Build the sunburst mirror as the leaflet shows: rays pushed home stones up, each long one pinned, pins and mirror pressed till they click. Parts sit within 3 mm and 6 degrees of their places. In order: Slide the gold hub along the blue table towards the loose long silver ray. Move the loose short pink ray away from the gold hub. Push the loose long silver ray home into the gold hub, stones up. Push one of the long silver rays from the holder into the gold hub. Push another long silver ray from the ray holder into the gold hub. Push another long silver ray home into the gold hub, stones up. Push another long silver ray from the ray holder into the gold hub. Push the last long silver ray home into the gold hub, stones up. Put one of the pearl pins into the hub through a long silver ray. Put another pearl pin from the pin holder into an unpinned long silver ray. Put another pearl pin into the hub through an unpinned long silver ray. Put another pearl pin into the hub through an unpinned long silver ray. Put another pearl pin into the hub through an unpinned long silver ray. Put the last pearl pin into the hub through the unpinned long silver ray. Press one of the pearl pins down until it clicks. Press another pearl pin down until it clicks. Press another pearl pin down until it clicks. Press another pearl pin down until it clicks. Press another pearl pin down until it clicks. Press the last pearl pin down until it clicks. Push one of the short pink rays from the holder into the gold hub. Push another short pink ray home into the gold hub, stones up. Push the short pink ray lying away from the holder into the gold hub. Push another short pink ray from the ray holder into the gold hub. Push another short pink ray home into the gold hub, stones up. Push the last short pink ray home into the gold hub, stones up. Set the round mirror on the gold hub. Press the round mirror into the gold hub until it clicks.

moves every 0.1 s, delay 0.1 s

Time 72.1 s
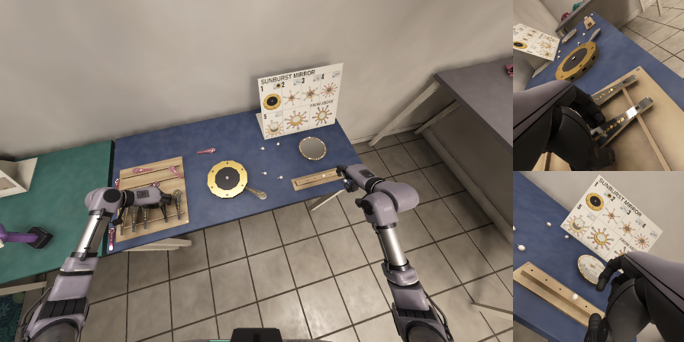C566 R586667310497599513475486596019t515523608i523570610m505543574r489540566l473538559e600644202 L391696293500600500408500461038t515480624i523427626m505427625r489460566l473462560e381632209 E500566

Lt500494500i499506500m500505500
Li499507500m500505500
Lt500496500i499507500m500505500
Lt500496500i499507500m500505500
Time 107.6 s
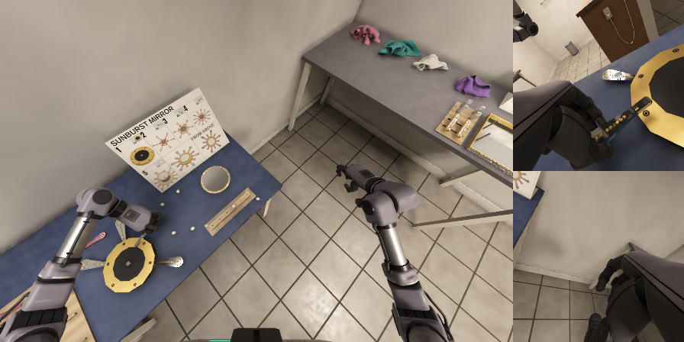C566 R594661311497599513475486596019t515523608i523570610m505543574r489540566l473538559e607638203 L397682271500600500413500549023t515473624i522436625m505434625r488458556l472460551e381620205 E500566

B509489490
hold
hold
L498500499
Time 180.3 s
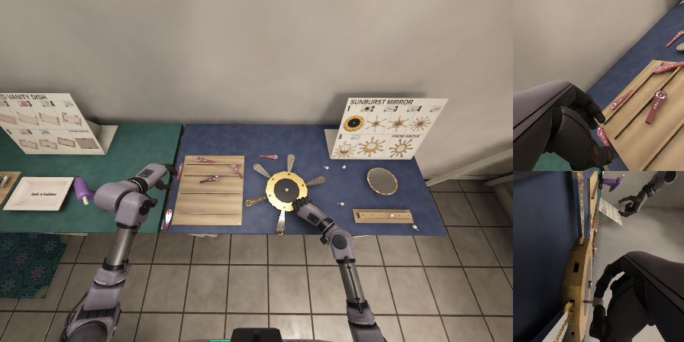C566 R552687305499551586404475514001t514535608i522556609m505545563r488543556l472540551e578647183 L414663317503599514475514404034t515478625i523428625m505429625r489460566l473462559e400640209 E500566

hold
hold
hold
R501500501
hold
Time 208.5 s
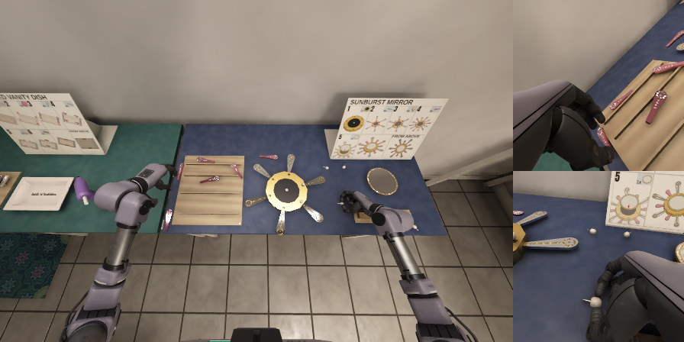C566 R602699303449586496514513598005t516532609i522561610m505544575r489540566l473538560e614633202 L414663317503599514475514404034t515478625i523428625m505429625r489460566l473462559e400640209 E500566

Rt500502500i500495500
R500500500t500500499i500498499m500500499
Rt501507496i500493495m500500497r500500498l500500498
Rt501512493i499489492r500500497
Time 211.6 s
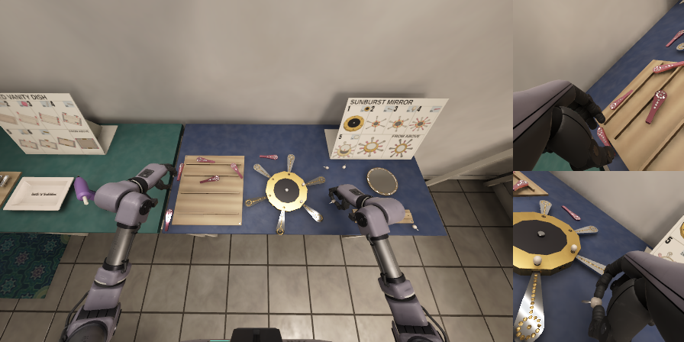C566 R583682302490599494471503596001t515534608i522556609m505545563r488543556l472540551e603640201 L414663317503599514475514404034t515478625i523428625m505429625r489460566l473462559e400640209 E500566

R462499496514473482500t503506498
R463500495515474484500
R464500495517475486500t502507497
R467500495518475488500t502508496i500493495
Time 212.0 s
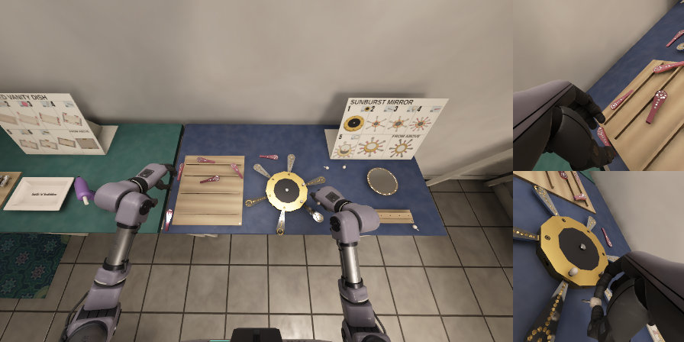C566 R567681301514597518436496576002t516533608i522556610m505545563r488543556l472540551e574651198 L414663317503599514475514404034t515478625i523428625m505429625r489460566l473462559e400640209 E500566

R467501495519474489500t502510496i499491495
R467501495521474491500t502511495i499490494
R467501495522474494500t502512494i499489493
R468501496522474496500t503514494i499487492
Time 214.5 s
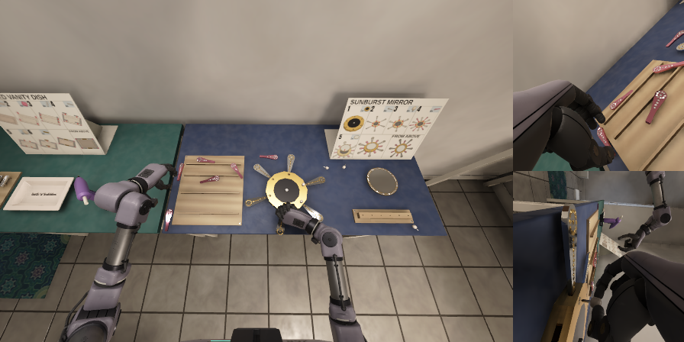C566 R532687298478551583403479487002t516534608i522556609m505545563r488543556l472540551e565649184 L414663317503599514475514404034t515478625i523428625m505429625r489460566l473462559e400640209 E500566

hold
hold
hold
R501500500
hold
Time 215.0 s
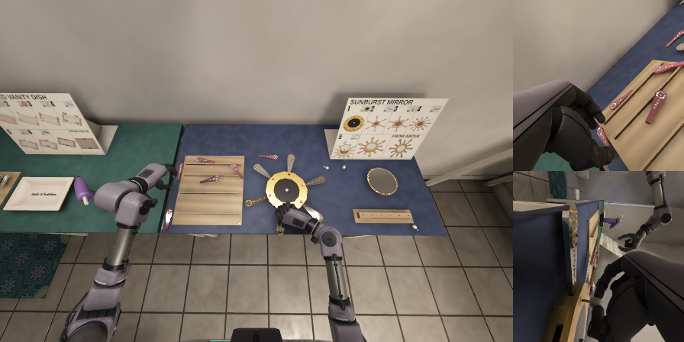C566 R532687299478551583403479487002t516534608i522556609m505545563r488543556l472540551e564649184 L414663317503599514475514404034t515478625i523428625m505429625r489460566l473462559e400640209 E500566

R501500500
hold
hold
hold
R500502500
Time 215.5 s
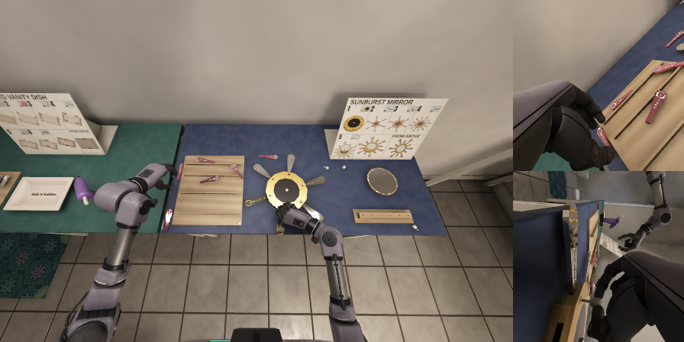C566 R532687299478551583403479487002t516534608i522556609m505545563r488543556l472540551e565649184 L414663317503599514475514404034t515478625i523428625m505429625r489460566l473462559e400640209 E500566

hold
R499502500
hold
hold
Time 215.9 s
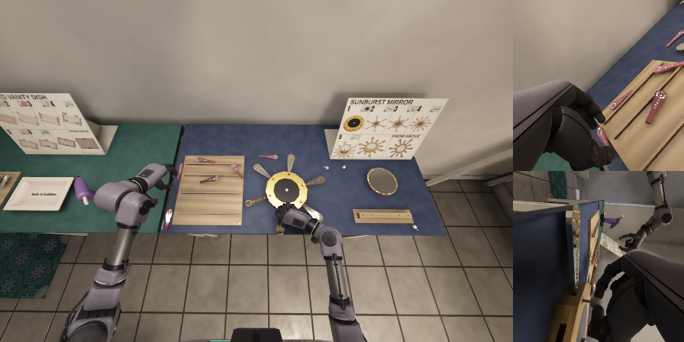C566 R532688299478551583403479487002t516534608i522556609m505545563r488543556l472540551e565649185 L414663317503599514475514404034t515478625i523428625m505429625r489460566l473462559e400640209 E500566

hold
R500500500500500501500t502509497i499491495
R500500500500500502500t502510496i499490494
R500501500499500503500t502511496i499489494
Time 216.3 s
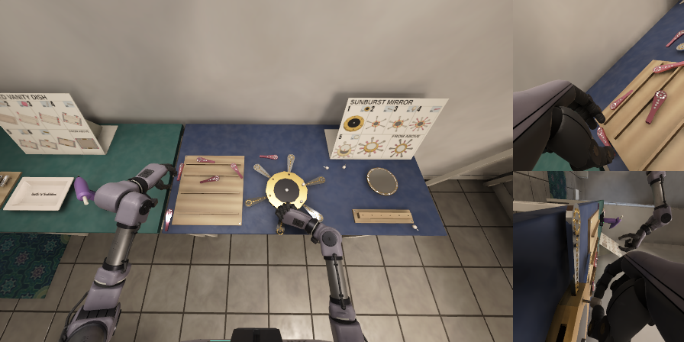C566 R532688299478551583403478487002t515534608i522556609m505545563r488543556l472540551e565649185 L414663317503599514475514404034t515478625i523428625m505429625r489460566l473462559e400640209 E500566

R500501500499500503500t503511496
R501500499499500503500
R501501499500500503500
R500502500500500502500
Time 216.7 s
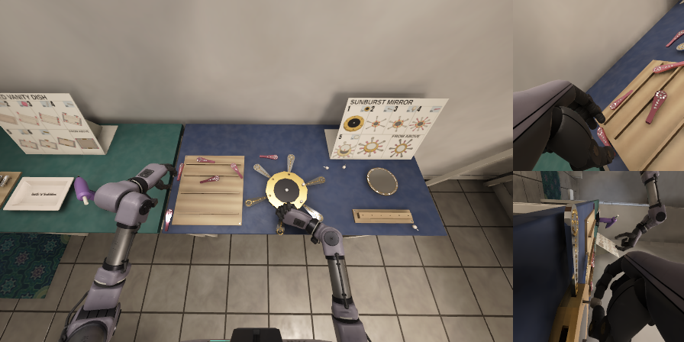C566 R532688298475551582404474488001t515534608i522556609m505545563r488543556l472540551e567649185 L414663317503599514475514404034t515478625i523428625m505429625r489460566l473462559e400640209 E500566

R500504500499500502500t504512494i499489493
R500505499t504514493i499487491
R501506498500500502500t505517492i499485490
R500507498t506519490i499483488
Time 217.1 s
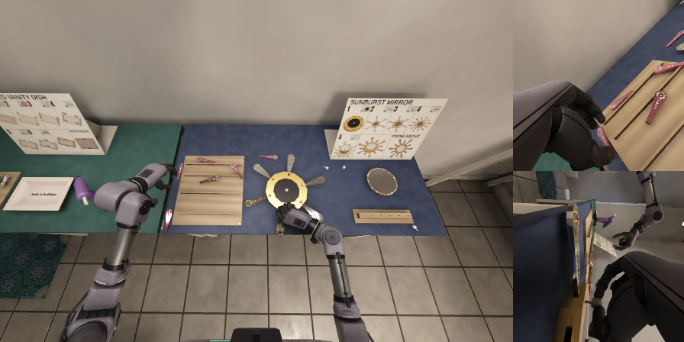C566 R532689299474550582405471488001t514534608i522556609m505545563r488543556l472540551e569649185 L414663317503599514475514404034t515478625i523428625m505429625r489460566l473462559e400640209 E500566

R500507498499500501500t506520489i498481486
Rt507522487i499479484
hold
hold
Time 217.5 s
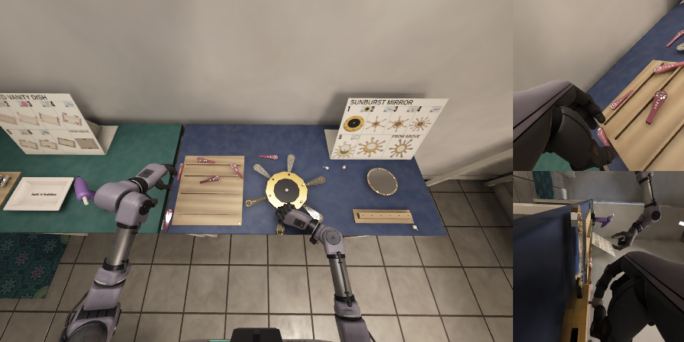C566 R532690298473550582406469488000t513535608i522556609m505545563r488543556l472540551e570649186 L414663317503599514475514404034t515478625i523428625m505429625r489460566l473462559e400640209 E500566

R500502499
R500501500t506517492i499483489
Rt502506498i499494497
Rt500499500i500500501
Ri500501500
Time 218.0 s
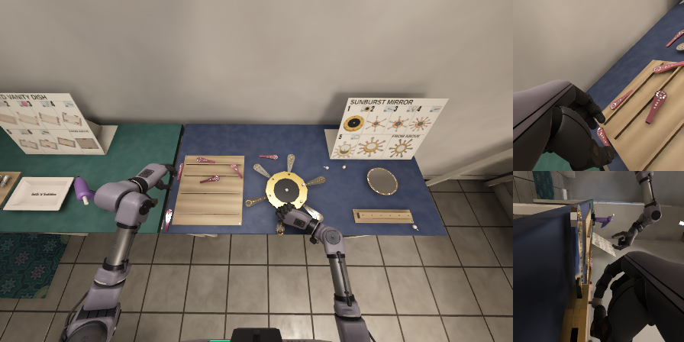C566 R532690298473551582406469488000t513535608i522556609m505545563r488543556l472540551e570649186 L414663317503599514475514404034t515478625i523428625m505429625r489460566l473462559e400640209 E500566

Rt500499500
Rt500499499i500501499
Rt500497500i500503500
Rt502493500i501508500m500499503r500499503l500499502
Rt502493501i501508500m500499506r500499505l500499504
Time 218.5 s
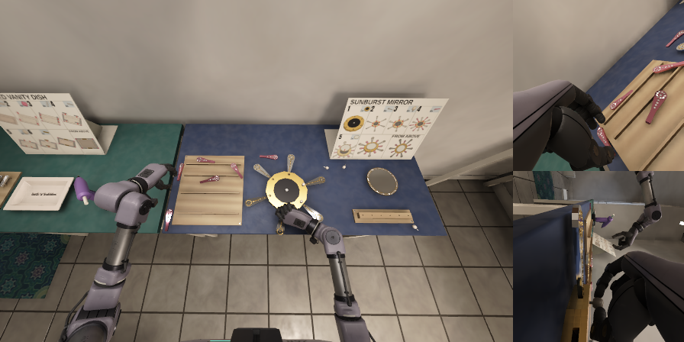C566 R532690298473551582406469488004t512532607i522559609m505545563r488543556l472540551e570649186 L414663317503599514475514404034t515478625i523428625m505429625r489460566l473462559e400640209 E500566

Rt502497501i500505500r500499505l500499504
Ri500501500m500500506r500499505l500499505
Rt501501500m500500506r500499505l500499504
R500499500r500499504l500499503
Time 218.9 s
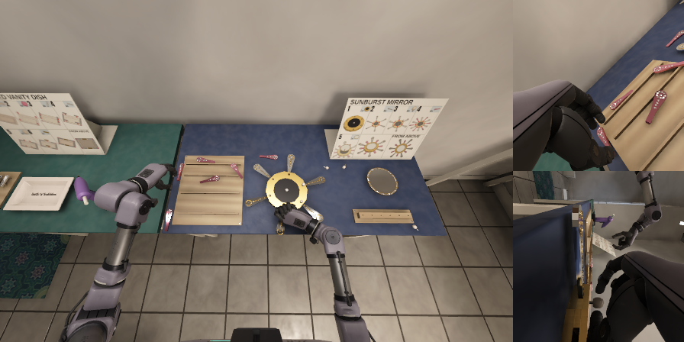C566 R532690298473551582406469488013t515527609i523566610m505544569r488541562l473539556e570649186 L414663317503599514475514404034t515478625i523428625m505429625r489460566l473462559e400640209 E500566

R500495500l500499502
R500490500
R500483500
R500479500
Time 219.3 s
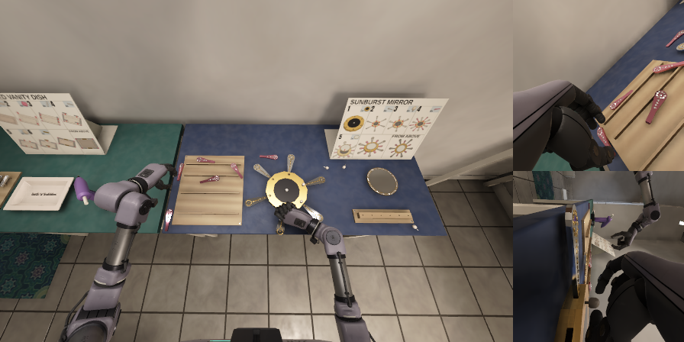C566 R532688298473551582406469488012t515527608i523566610m505544574r489540566l473537559e570649185 L414663317503599514475514404034t515478625i523428625m505429625r489460566l473462559e400640209 E500566

R500482500
R500487500
R500493500
hold
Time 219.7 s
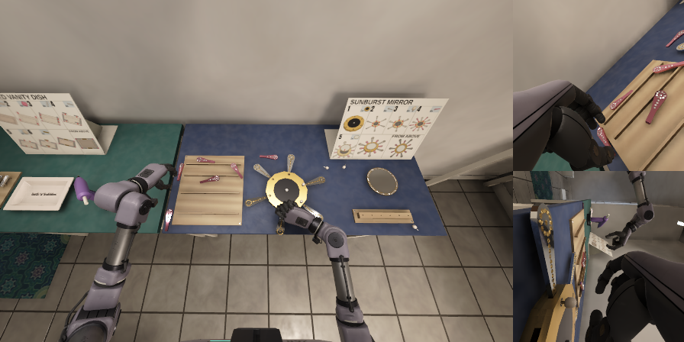C566 R532680298473551582406469488012t515527608i523566610m505544574r489540566l473537559e570649184 L414663317503599514475514404034t515478625i523428625m505429625r489460566l473462559e400640209 E500566

hold
R500496500t500501500i500499500
R501492501499501500500t501502499i500497499
R505494505495505499500t500501500i500499500
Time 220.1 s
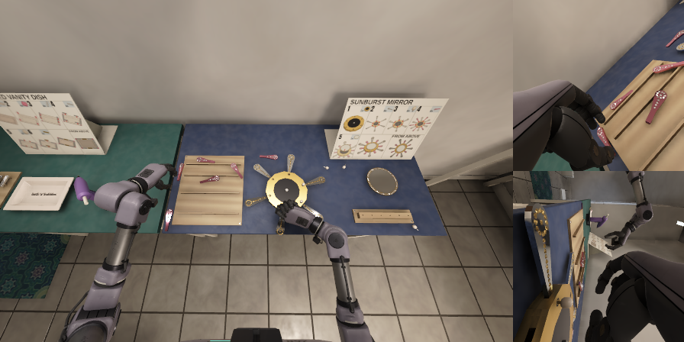C566 R532679298473551582406469488012t515527608i523565610m505544574r489540566l473537559e570649184 L414663317503599514475514404034t515478625i523428625m505429625r489460566l473462559e400640209 E500566

R510497510491509498500
R517499516486515498500
R524500521482521499500
R527501525479524500500
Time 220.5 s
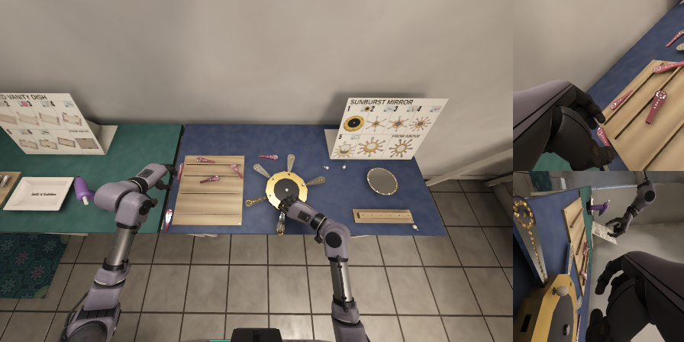C566 R537678302485562577404471505010t515528608i522564609m505544574r489540566l473537559e565650186 L414663317503599514475514404034t515478625i523428625m505429625r489460566l473462559e400640209 E500566

R528501526479524501500
R530501527478525503500
R531502527478526505500
R532503528478527508500
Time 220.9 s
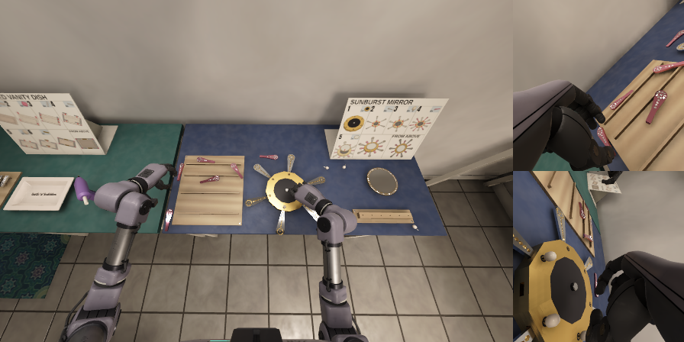C566 R550679313507584554414477546011t515528608i522564609m505544574r489540566l473537559e559653198 L414663317503599514475514404034t515478625i523428625m505429625r489460566l473462559e400640209 E500566

R533503529478527510500
R536503530479527512500
R537503530481527514500
R537504528483528517500
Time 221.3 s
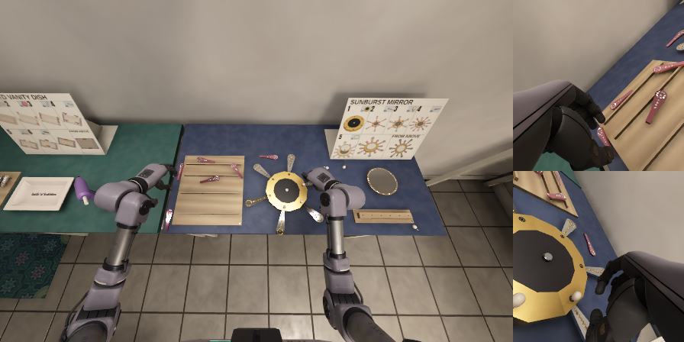C566 R565681324508598520443488582011t515528608i522564609m505544574r489540566l473537559e567653218 L414663317503599514475514404034t515478625i523428625m505429625r489460566l473462559e400640209 E500566

R538504528484528519500
R538505528486527520500
R538505527489527521500
R536505524492527522500
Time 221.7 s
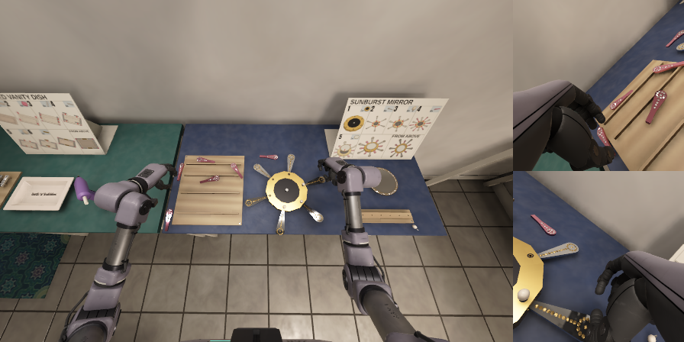C566 R580683336482598496483501599011t515528608i522564609m505544574r489540566l473537559e582647235 L414663317503599514475514404034t515478625i523428625m505429625r489460566l473462559e400640209 E500566

R535506522494525521500
R526504517497518515500
R516503511499512510500
R506502504500506505500
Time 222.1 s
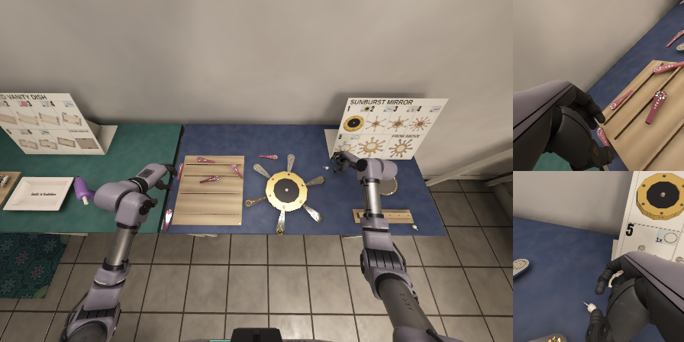C566 R594685346453588498517511598011t515528608i522564609m505544574r489540566l473537559e592639244 L414663317503599514475514404034t515478625i523428625m505429625r489460566l473462559e399640209 E500566

hold
hold
hold
hold
hold
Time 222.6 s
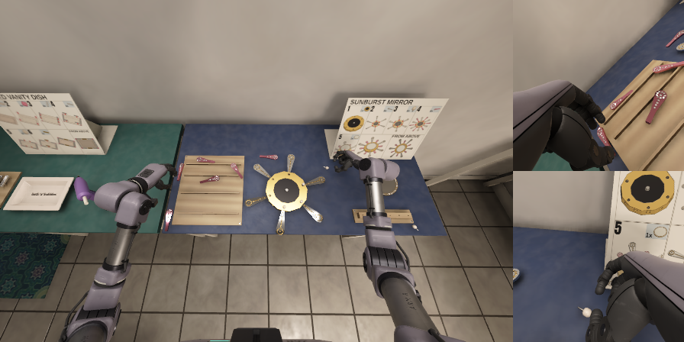C566 R595685347449586501521512597011t515528608i522564609m505544574r489540566l473537559e593639244 L414663317503599514475514404034t515478625i523428625m505429625r489460566l473462559e400640209 E500566

R499500500
hold
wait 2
R497508501500503500500
R494516502500507500500
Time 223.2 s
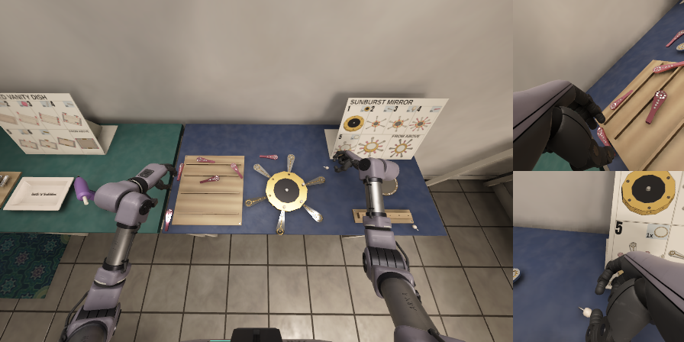C566 R595685347449586500521512597011t515528608i522564609m505544574r489540566l473537559e593639244 L414663317503599514475514404034t515478625i523428625m505429625r489460566l473462559e400640209 E500566

R491523502499509500500
R492524503500508499500
R494522502500505499500
R498517500500502500500
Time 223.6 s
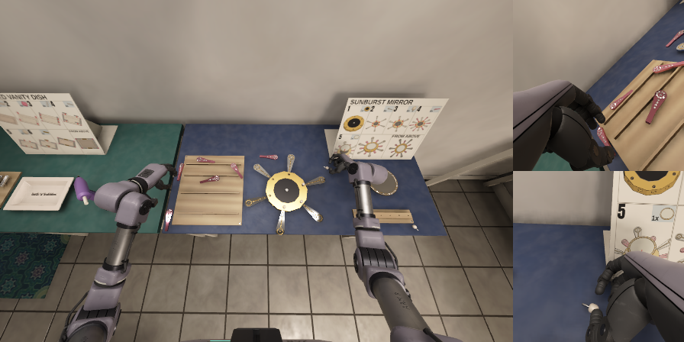C566 R592694348450586506532512594011t515528608i522564609m505544574r489540566l473537559e587642244 L414663317503599514475514404034t515478625i523428625m505429625r489460566l473462559e400640209 E500566

R501509500
hold
hold
hold
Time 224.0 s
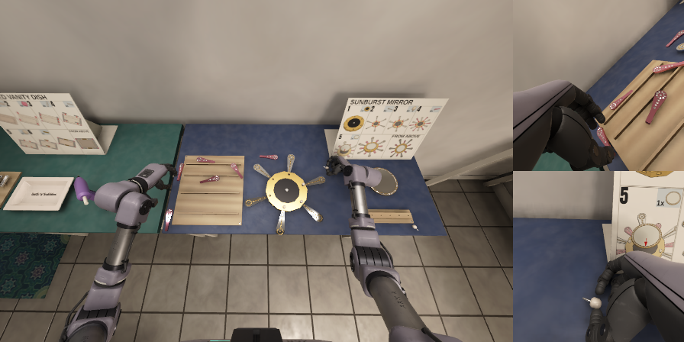C566 R591699348450586507534512593011t515528608i522564609m505544574r489540566l473537559e585642244 L414663317503599514475514404034t515478625i523428625m505429625r489460566l473462559e400640209 E500566

R499501500
R499502501
R499503501
R500504501500501500500
R500500500500500500500i500501501
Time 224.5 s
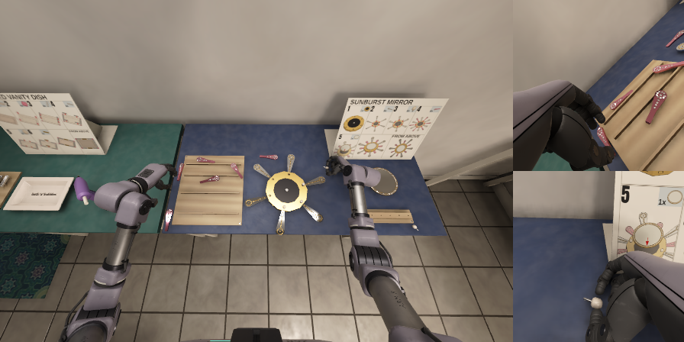C566 R591699349450586507534512593010t515528608i522564609m505544574r489540566l473537559e585642245 L414663317503599514475514404034t515478625i523428625m505429625r489460566l473462559e400640209 E500566

Ri500502501
R500500499i500502501
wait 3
Rt500501500i500500501
Rt500505500i500496500
Ri500495500
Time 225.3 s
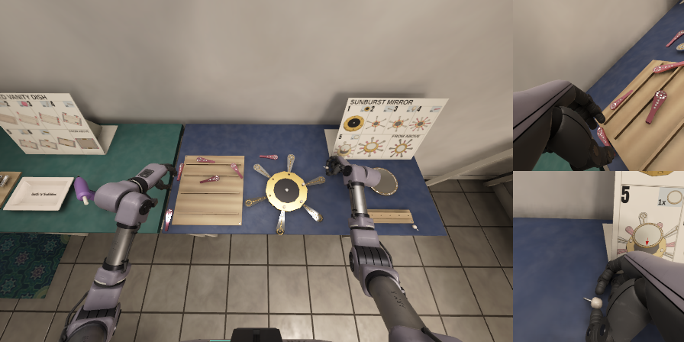C566 R591699348450586507534512593010t515529608i522564609m505544574r489540566l473537559e585642245 L414663317503599514475514404034t515478625i523428625m505429625r489460566l473462559e400640209 E500566

Ri500495500
Rt500502500i500495500
Rt500502500i500497500
Rt501502498i500496497
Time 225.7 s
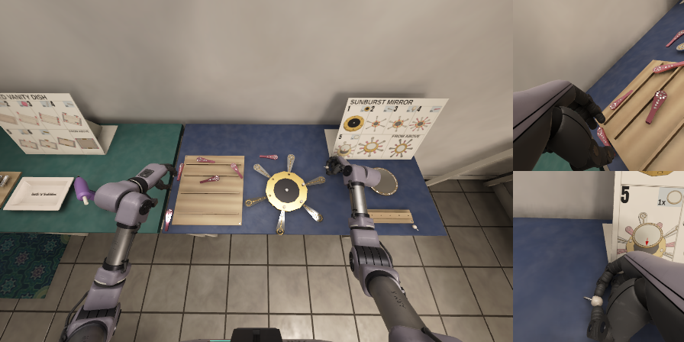C566 R591699348450586507534512593003t516533608i522559610m505544574r489540566l473537559e585642245 L414663317503599514475514404034t515478625i523428625m505429625r489460566l473462559e400640209 E500566

Rt501508495i499491494m500500497r500500497l500500498
Rt501510494i499490493
Rt501505498i500495498m500500497r500500497l500500497
Rt502503499i500496498m500500497r500500497
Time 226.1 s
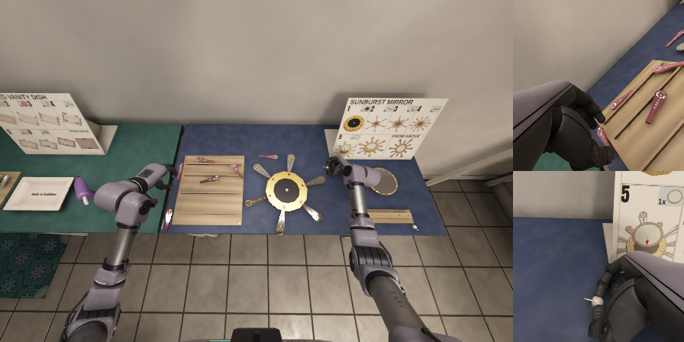C566 R591699348450586507534512593001t515534607i522557608m505544571r489540563l473537558e585642245 L414663317503599514475514404034t515478625i523428625m505429625r489460566l473462559e400640209 E500566

Rm500500497l500500498
Rt502506499i500494498m500500497r500500497l500500498
hold
R500494500t501507498m500500497r500501497l500501498
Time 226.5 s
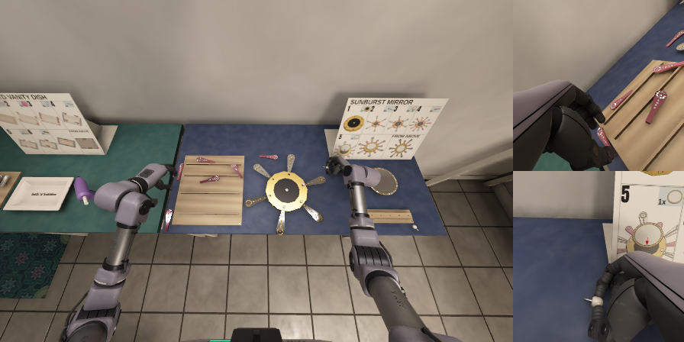C566 R591699348450586507534512593002t515534607i522557609m505544568r489540560l473537555e585642245 L414663317503599514475514404034t515478625i523428625m505429625r489460566l473462559e400640209 E500566

R500486500
R500478500i499493496m500500497r500501498l500501498
R500473500
R500472500t502507497i499492496m500501498r500501499l500501498
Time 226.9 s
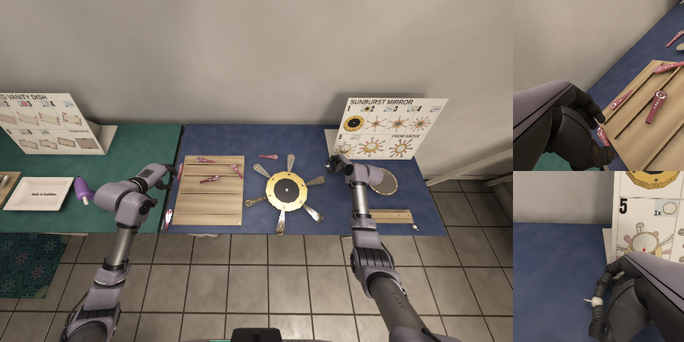C566 R591694348450586507534512593001t515534608i522557609m505544565r488541557l473538553e586642243 L414663317503599514475514404034t515478625i523428625m505429625r489460566l473462559e400640209 E500566

R499474500499498499500t502509496i499491495
R494480500499492495500t503511495i499489494r500501499l500501499
R487489500500484491500t503512494i499488493l500501499
R480496499500476487500t503509496i499491495
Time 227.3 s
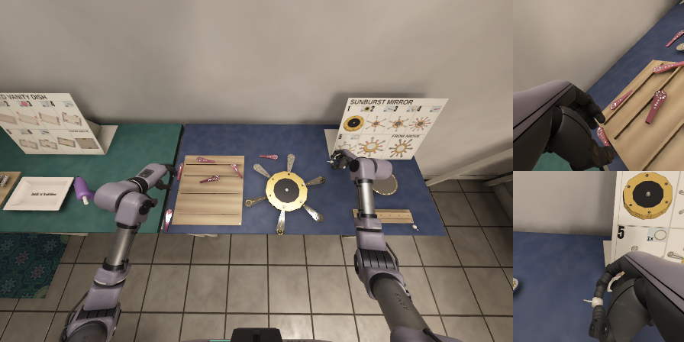C566 R590683348453588504529512595001t514535608i522556609m505545563r488543556l472539551e587642243 L414663317503599514475514404034t515478625i523428625m505429625r489460566l473462559e400640209 E500566

R476498498501470484500t503507498i500493497
R474498497504467482500
R473499496506467482500t503507497
R473499495508466483500i499493496
